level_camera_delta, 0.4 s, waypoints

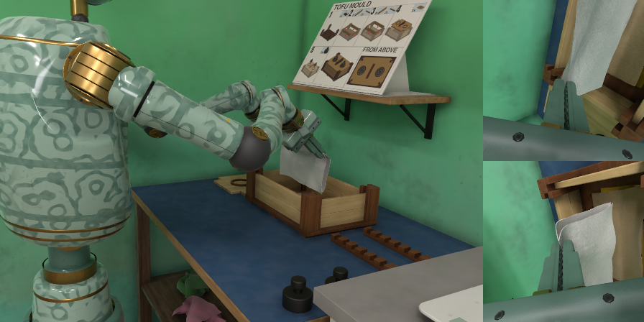R 224 276 1266, 65 69 32, -62 72 -31, 2. L 137 275 1443, 64 69 33, -62 72 -31, 2. Base. Camera 1307, 1 23 97, 100 -2 0

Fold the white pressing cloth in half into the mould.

R540510520501500499498 L540520520500500499499 B500500500
